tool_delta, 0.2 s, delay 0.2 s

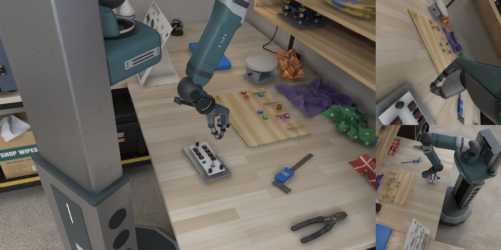R 120 698 899, 13 98 -16, 78 0 63, 1, tips 15 36 124, 16 57 125, 7 45 63. Base. Camera 761, 1 59 81, 100 -2 0

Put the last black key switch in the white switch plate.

R466409512506500526499t501510497i501491497m500500500 B500500500
